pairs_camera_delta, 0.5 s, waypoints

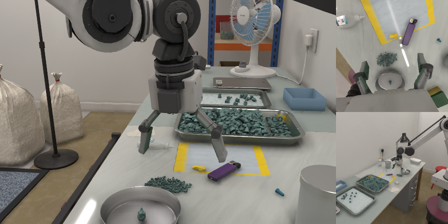R 25 79 596, 9 90 42, 94 6 -33, 126. Base. Camera 1074, -1 -95 -32

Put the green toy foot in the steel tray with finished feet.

position x=+0 y=+1 z=+0 rotation rx=-4.7 ry=-46.4 rz=-21.5 grip=-63 | base forward=+0 left=+0 turn_left=+0.0
